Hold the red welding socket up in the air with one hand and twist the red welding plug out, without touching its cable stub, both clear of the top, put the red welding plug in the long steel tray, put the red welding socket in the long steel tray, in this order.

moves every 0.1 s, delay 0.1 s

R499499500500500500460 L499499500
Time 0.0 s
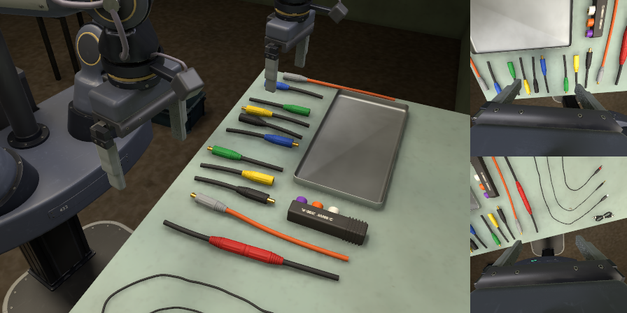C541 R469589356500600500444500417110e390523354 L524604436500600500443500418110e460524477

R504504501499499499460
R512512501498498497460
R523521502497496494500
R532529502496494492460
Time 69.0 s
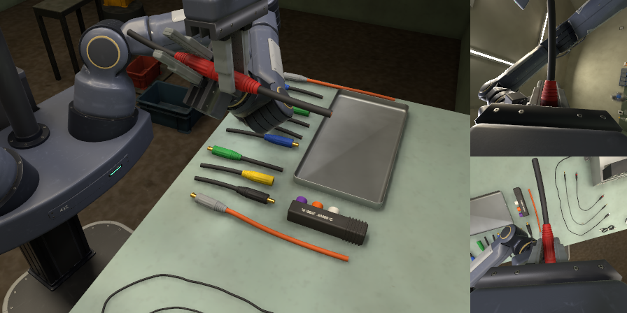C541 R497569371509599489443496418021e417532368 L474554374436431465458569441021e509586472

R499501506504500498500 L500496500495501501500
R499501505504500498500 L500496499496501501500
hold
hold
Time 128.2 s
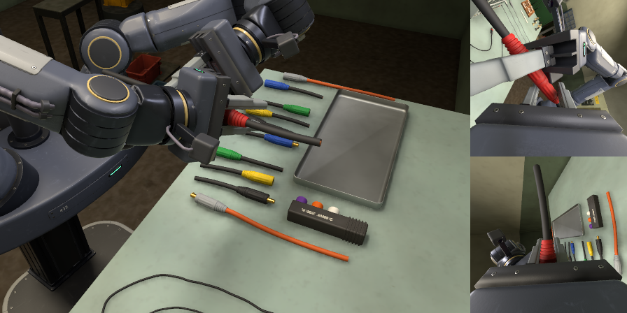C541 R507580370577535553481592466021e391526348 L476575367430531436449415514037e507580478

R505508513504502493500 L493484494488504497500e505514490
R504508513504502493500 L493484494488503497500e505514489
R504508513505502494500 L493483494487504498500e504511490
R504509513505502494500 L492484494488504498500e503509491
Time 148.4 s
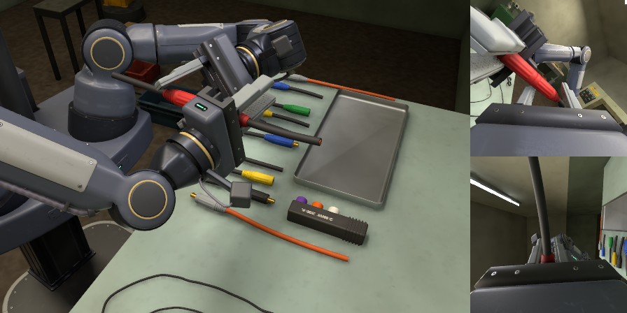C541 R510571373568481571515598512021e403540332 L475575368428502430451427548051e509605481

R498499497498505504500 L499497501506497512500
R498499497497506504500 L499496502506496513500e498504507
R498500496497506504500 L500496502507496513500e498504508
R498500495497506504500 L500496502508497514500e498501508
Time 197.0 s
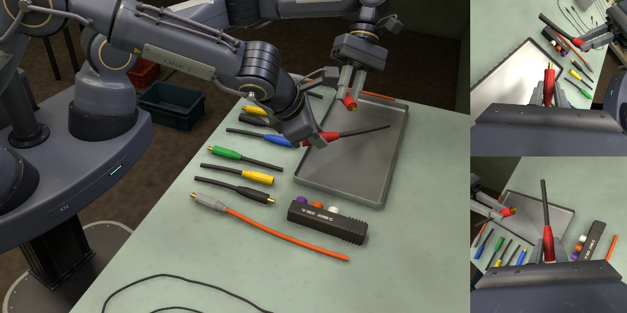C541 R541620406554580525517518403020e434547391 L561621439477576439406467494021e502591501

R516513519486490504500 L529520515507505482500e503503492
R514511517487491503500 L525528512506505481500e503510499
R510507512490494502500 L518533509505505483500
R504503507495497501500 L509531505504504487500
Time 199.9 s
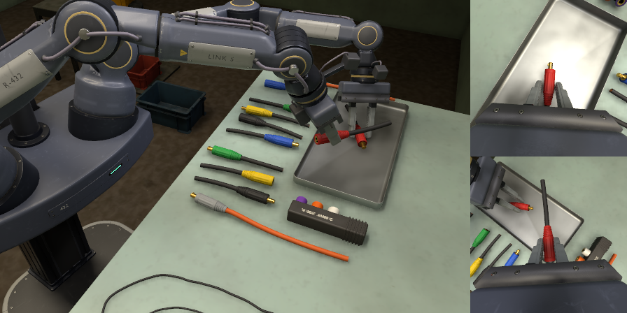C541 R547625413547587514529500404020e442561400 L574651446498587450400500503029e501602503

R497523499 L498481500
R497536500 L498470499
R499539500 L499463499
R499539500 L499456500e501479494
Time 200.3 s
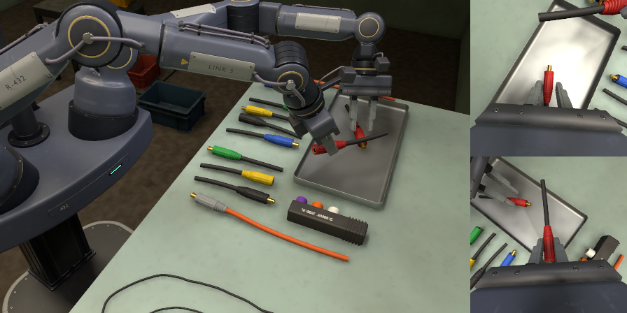C541 R547636413547587514529500404020e444566400 L573642445498587450400500503029e501596503

R498532500 L499455500e502481492
R498523499 L498462499e503484491
R499514499500500499510 L498472499
R499507500500500499509 L498486500
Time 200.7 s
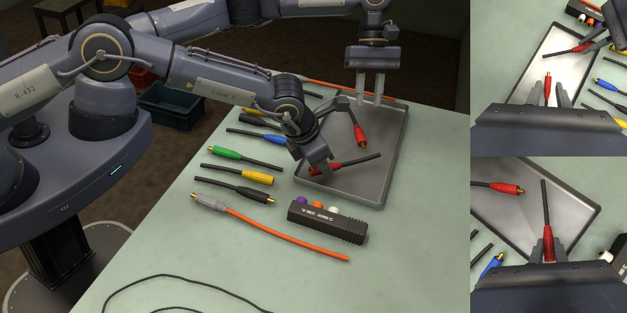C541 R547649413547587514529500404020e446571400 L573625445498587450400500503029e502588500

hold
R498499500
hold
hold
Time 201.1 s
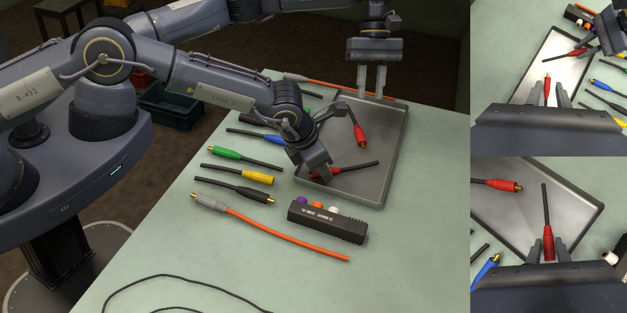C541 R547650413548587514529500404029e446571400 L573623445498587450400500503029e502588500

hold
hold
R498491499
R498482499
R496471500
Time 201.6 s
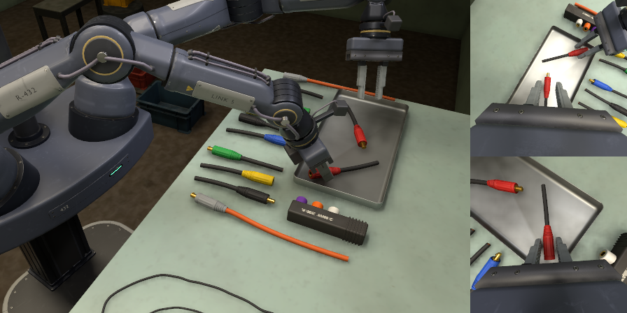C541 R547647413548587514529500404029e445569400 L573623445498587450400500503029e502588500

R492465499
R484461497
R476463496e480466503
R470466495e475463503
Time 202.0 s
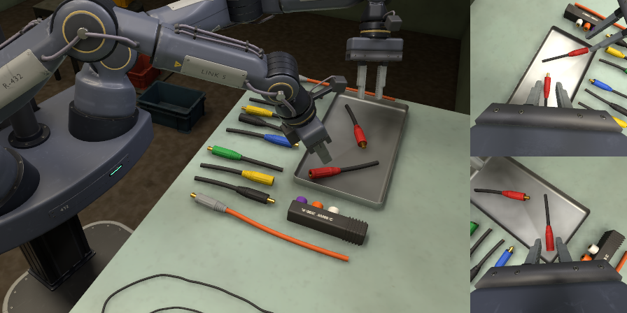C541 R541632412548587514529500404029e438556400 L573623445498587450400500503029e502588500

R468471495
R473477495
R480483496
R489491498
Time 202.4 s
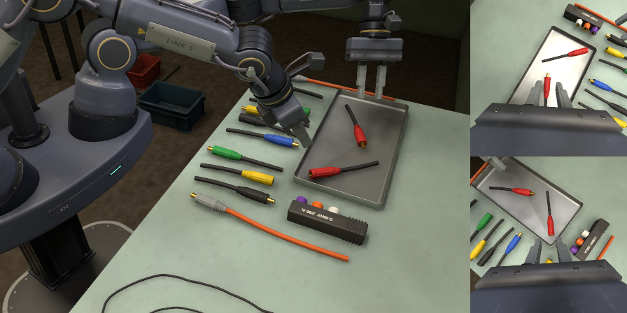C541 R531622410548587514529500404029e429544400 L573623445498587450400500503029e502588500

hold
hold
hold
hold
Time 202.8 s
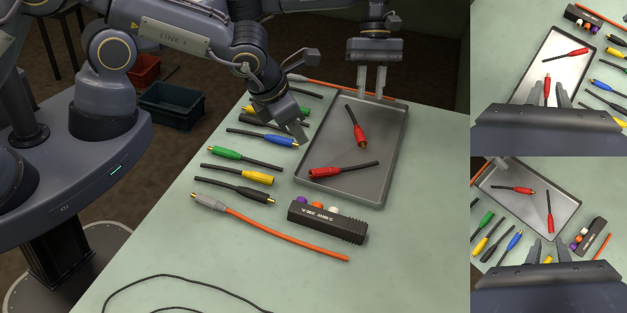C541 R530621410548587514529500404029e428543400 L573623445498587450400500503029e502588500

hold
hold
hold
hold
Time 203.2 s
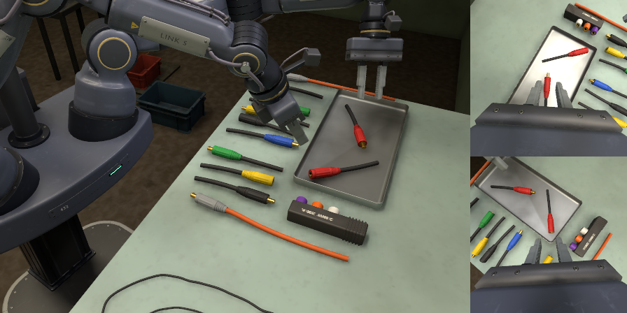C541 R530621410548587514529500404029e428543400 L573623445498587450400500503029e502588500

hold
hold
hold
hold
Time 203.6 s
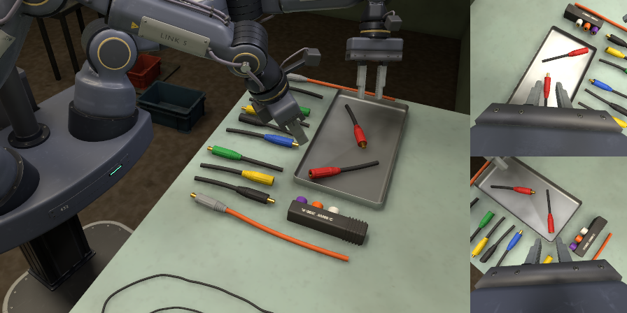C541 R530621410548587514529500404029e428543400 L573623445498587450400500503029e502588500

done
